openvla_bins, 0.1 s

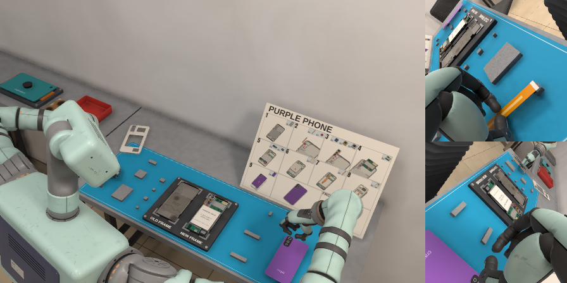R 219 257 1143, -4 76 65, -85 -37 38, 1, tips 15 29 91, 15 50 92, 6 36 62. L -346 117 1433, -5 75 65, -87 -35 35, 1, tips 14 -28 90, 16 -46 91, 5 -36 56. Base. Camera 1053, 4 -75 -66

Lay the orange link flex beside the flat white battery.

128 128 128 128 128 128 4 128 128 128 128 128 128 128 128 128 132 125 122 128 128 128 0 128 128 128 128 128 128 128 128 128 128 128 128
